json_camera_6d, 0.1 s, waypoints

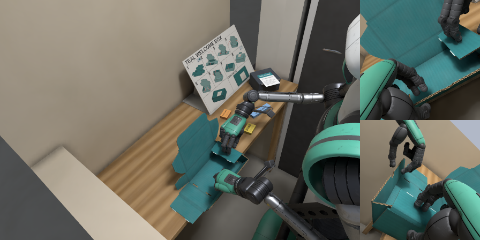R 207 114 1047, -9 86 50, -66 33 -68, 40, tips 15 20 124, 24 74 125, 6 74 125, -10 40 66, -22 39 59. L 174 239 948, 9 53 85, 76 51 -40, 19, tips 15 -31 124, 24 -64 125, 6 -66 124, -10 -41 66, -21 -39 59. Base. Camera 910, -13 -70 -70
{"right": {"position": [0.207, 0.114, 1.047], "rotation": [0.746, 0.393, -0.538, -0.660, 0.325, -0.677], "gripper": 0.040, "thumb": [0.015, 0.020, 0.124], "index": [0.024, 0.074, 0.125], "middle": [0.006, 0.074, 0.125], "ring": [-0.010, 0.040, 0.066], "little": [-0.022, 0.039, 0.059]}, "left": {"position": [0.174, 0.239, 0.948], "rotation": [0.645, -0.678, 0.353, 0.759, 0.514, -0.401], "gripper": 0.019, "thumb": [0.015, -0.031, 0.124], "index": [0.024, -0.064, 0.125], "middle": [0.006, -0.066, 0.124], "ring": [-0.010, -0.041, 0.066], "little": [-0.021, -0.039, 0.059]}, "base": [0.000, 0.000, 0.000]}

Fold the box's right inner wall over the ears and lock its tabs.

{"right": {"position": [0.208, 0.116, 1.049], "rotation": [0.752, 0.387, -0.534, -0.654, 0.335, -0.679], "gripper": 0.040, "thumb": [0.015, 0.019, 0.124], "index": [0.024, 0.073, 0.125], "middle": [0.007, 0.074, 0.125], "ring": [-0.009, 0.040, 0.065], "little": [-0.021, 0.039, 0.059]}, "left": {"position": [0.169, 0.248, 0.965], "rotation": [0.646, -0.678, 0.350, 0.758, 0.515, -0.400], "gripper": 0.000, "thumb": [0.016, -0.040, 0.121], "index": [0.023, -0.059, 0.124], "middle": [0.006, -0.061, 0.123], "ring": [-0.010, -0.041, 0.065], "little": [-0.021, -0.039, 0.058]}, "base": [0.000, 0.000, 0.001]}
